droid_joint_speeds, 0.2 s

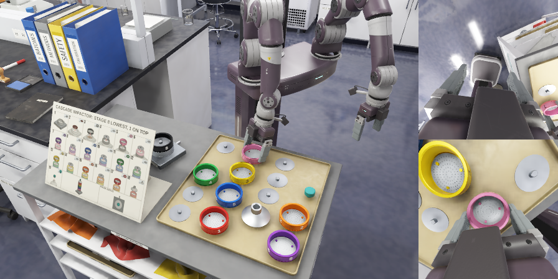R joints 21 -10 77 103 -64 14 133, 258 -317 33, -1 -23 -97, -100 2 1, 88. L joints -22 34 16 95 0 35 22, 449 35 107, 0 0 -100, 0 -100 0, 94. Torso joints 702. Base. Camera 1050 -918 877, -70 36 -62, 49 87 -4

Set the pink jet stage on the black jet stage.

[0.01, 0.01, -0.21, 0.20, 0.02, 0.00, -0.02, 0.14, 0.00, -0.01, 0.06, -0.03, 0.00, -0.02, 0.00, 0.00, 0.010, 0.000, 0.000, 0.00]
